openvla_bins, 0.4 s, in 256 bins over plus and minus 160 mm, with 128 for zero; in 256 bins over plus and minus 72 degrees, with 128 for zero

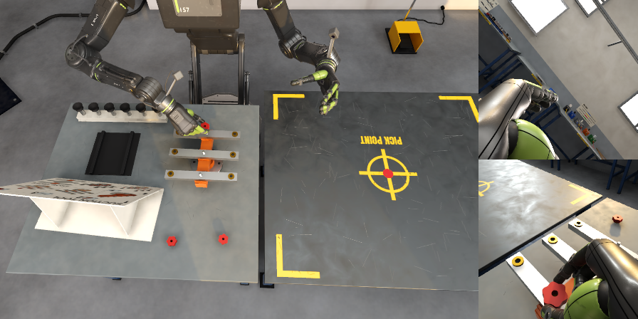R -125 -119 999, 53 13 84, 44 80 -41, 16, tips 15 25 124, 15 68 125, 7 45 63, -10 43 56, -22 42 51. L 196 -189 790, -81 46 -35, -58 -62 52, 96, tips 15 12 123, 21 -106 124, 4 -106 125, -13 -107 122, -28 -104 102. Base. Camera 965, -3 -45 -89

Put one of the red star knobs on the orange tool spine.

127 128 128 128 128 128 2 128 128 128 128 128 128 128 128 128 128 128 128 128 128 128 128 128 128 128 128 128 255 128 128 128 128 128 128 128 128 128 128 128 128 128 128 128 128 128 128
